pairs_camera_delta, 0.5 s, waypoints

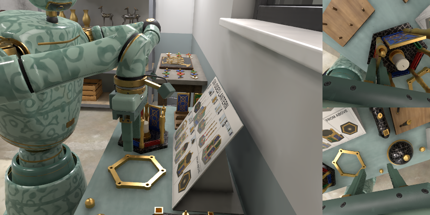R -68 74 588, -2 93 38, -18 37 -91, 52. L -100 11 1055, -2 93 38, 45 35 -82, 4. Base. Camera 516, 3 -92 -38

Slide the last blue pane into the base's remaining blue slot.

R: position x=+0 y=+0 z=+0 | L: position x=+0 y=-2 z=-1 rotation rx=+0.0 ry=+0.0 rz=+0.1 grip=+21 | base forward=+0 left=+0 turn_left=+0.0
